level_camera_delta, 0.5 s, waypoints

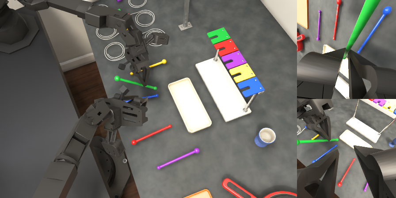R -73 627 300, 49 65 58, 87 -33 -37, 30. L -70 713 406, 22 84 -50, -32 54 78, 7. Camera 831, -7 90 43, 100 8 0

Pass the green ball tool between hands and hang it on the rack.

R448496588492449464501 L489472543455510531493
